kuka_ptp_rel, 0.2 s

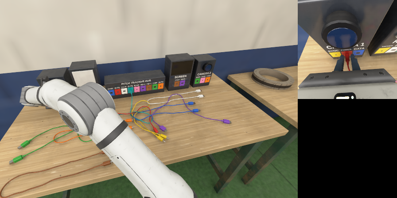R joints -46 44 69 -52 41 76, 684 483 60, 74 3 -67, 4 -100 0, 21. Torso joints 335. Base. Head -12 38. Camera 8 133 530, 77 -16 -61, -20 -98 0

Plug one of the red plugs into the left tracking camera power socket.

PTP_REL {A1 -0.08, A2 -0.33, A3 0.21, A4 0.07, A5 0.13, A6 -0.06}
GRIP(23.5)
